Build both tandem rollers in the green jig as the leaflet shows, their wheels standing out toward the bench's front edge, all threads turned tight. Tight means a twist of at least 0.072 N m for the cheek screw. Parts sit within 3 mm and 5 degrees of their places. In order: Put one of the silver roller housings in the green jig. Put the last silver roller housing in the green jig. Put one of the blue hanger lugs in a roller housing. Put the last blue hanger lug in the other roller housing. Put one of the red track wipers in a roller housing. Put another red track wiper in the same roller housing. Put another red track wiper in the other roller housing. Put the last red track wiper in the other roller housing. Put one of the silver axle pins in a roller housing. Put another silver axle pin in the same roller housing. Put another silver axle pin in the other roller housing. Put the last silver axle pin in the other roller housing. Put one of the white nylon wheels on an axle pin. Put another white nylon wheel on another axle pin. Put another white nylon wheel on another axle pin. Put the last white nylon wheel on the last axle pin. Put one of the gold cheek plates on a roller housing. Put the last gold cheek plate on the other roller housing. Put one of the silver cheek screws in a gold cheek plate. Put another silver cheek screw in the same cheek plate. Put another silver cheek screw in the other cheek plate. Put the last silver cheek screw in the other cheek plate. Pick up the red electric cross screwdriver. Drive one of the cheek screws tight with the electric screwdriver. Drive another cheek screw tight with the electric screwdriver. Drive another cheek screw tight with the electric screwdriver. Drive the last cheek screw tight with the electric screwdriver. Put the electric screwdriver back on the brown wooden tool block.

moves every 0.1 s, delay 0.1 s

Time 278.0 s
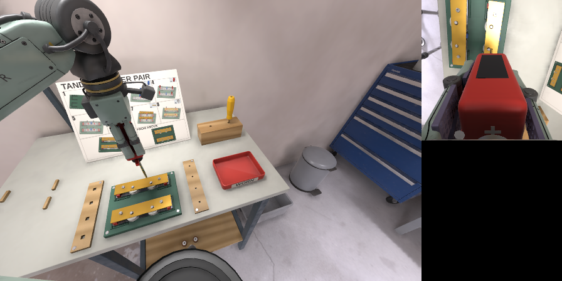C543 R448569322501600502461499592042e412541247 E482543

R460496487499506501500e502499475
R470499490499505501500e503497480
R483503494500503501500
R493503498
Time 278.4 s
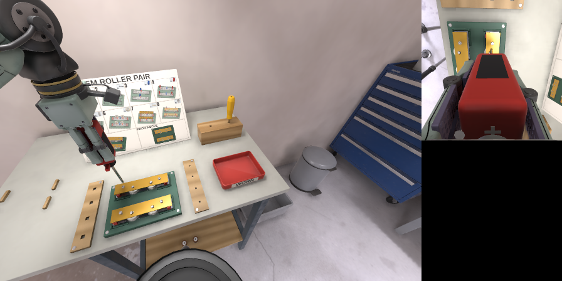C543 R433568318501600501469500595042e412542237 E482543

hold
R500499500
hold
R500500500
R500503500
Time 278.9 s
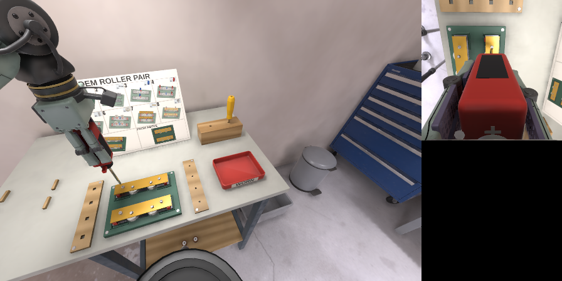C543 R432569317500600501470499595042e412543236 E482543

R499507501
R499508501
R500508500
R501508500
